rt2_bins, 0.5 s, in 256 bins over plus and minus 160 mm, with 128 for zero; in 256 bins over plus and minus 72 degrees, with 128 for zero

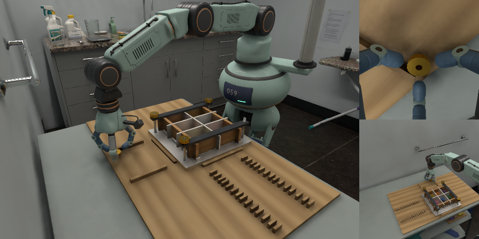R 681 -52 22, -1 0 -100, 100 -8 -1, 43, tips 0 -29 133, 25 15 133, -25 15 133. Base. Camera 975 500 446, -64 -61 -46, -69 73 -1

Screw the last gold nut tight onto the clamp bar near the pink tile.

0 128 128 121 128 128 128 179 128 128 128 128 128 128 128 128 128 128 128 128
